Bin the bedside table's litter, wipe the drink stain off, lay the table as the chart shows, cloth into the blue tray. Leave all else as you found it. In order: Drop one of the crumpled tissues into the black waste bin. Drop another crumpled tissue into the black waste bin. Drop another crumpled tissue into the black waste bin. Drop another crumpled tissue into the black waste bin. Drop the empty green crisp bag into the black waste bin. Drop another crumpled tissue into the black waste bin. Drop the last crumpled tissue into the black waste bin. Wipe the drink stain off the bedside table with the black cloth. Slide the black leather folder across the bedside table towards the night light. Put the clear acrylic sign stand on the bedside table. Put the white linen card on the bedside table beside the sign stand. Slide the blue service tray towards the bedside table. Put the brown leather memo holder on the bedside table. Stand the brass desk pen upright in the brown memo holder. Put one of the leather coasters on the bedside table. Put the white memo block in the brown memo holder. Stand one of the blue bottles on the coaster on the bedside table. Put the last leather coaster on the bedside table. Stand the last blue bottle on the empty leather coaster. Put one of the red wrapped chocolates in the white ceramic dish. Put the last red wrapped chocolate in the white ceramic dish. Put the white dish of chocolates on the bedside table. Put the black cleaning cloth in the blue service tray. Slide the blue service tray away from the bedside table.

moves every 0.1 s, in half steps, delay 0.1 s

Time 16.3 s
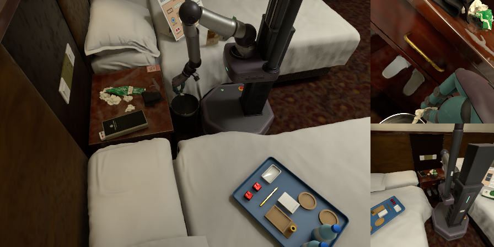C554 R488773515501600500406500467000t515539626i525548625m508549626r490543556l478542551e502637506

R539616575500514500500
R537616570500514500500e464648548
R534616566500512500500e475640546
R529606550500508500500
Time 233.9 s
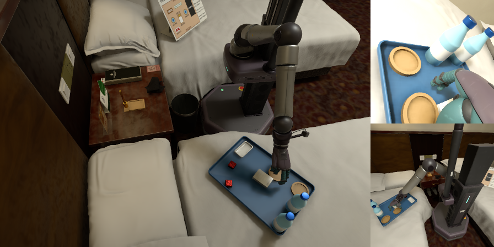C554 R605746363501600498502498400094t515492624i524600625m506601625r490541566l479539559e599631454

R500508500
R500510502t500503501i500499500m500499500
R500512502t500508501i500497500m500497500r500500498l500500498
R500512502t500500499i500500499m500499500r500500501l500500501
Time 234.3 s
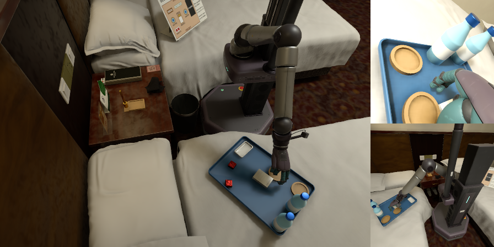C554 R605747363501600498502498400084t515498625i524596626m506598625r490541566l479539559e599632453

R500512502t500498499i500501500l500500501
R500512502i500502500l500500501
R498512502
R498512500
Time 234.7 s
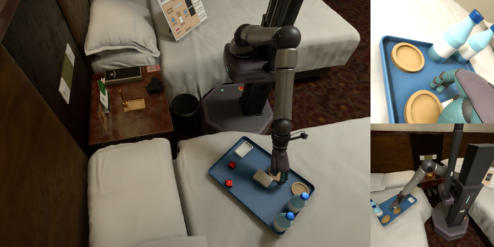C554 R605750363501600499502499400084t515498624i524597625m506596625r490541566l479539560e599633452

R498512500
R500512500
R500512502
R500498502
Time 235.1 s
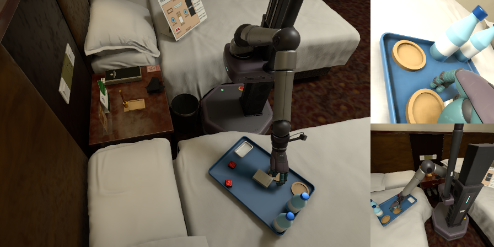C554 R605752363501600498502498400084t515497624i524597625m506596625r490541566l479539560e598635451

R500498502
Rm500501500
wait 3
Rt500502500i500499500m500499500
Rt500506500i500495500m500495500
hold
Rt500506500i500495500m500495500
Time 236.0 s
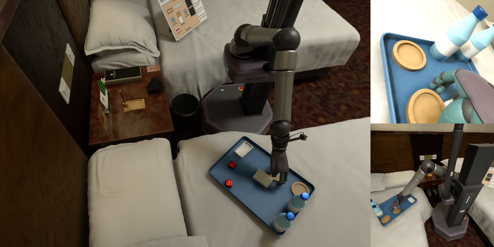C554 R605752363501600499502499400079t515500624i524593625m506593625r490541566l479539560e598635451

Rt500506500i500495500m500495500
Rt500506500i500495500m500495500
Rt500502500i500495500m500495500
Rt500505501i500499500m500499500r500500499
Rt500510500i500498500m500498499r500500498l500500498
Rt500514500i500497500m500496499r500500497l501500497
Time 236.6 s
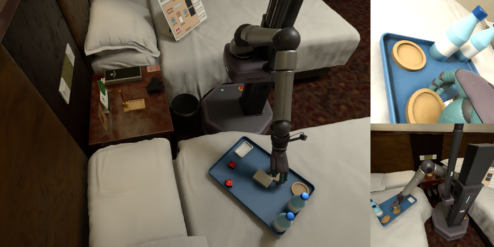C554 R605752363501600499502499400071t515503624i524588625m506589625r490541566l479539560e598635451

Ri499496500r500500497
Ri499494500m500494500r500500497l501501497
Rt501512500r500500497
Rr500500497l500500498
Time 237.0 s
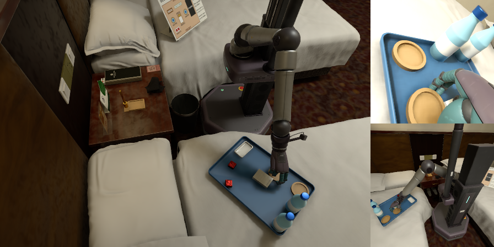C554 R605752363501600499502499400069t515505624i524588625m506589625r490540562l479540556e598635451

Rr500500497l500500498
hold
Rr500501497l500501498
R500494502
R498470502
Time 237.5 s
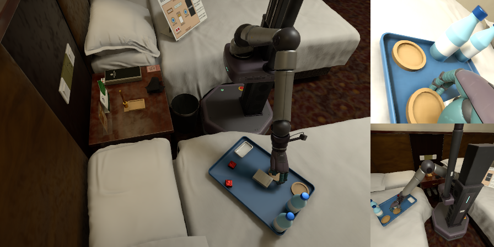C554 R605752363501600499502499400069t515505624i524588625m506588625r490541558l479540553e598635451

R488444508500502500500r499501498l500501499
R456436526500508500500
R422446546500516500500
R392468563500522500500
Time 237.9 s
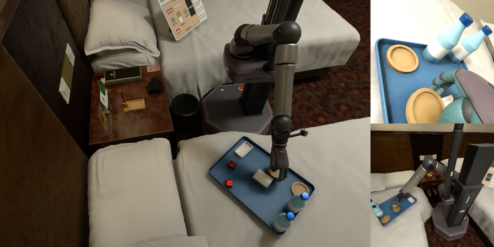C554 R601744365501600499500499400069t515505624i524588625m506589625r490542556l478541552e598630454

R381482571500526500500
R376492574500526500500
R376494574500526500500
R374494574500526500500
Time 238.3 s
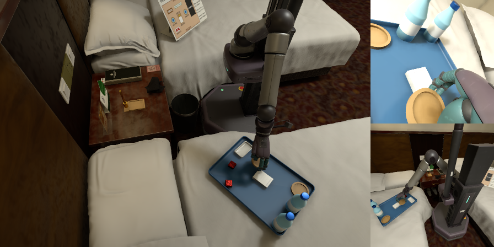C554 R582741376501600498486498401069t515505624i524588625m506588625r490542556l478541551e589621459

R374494576500526500500
R375494576502526500500
R375494578502526500500
R377494578502528500500
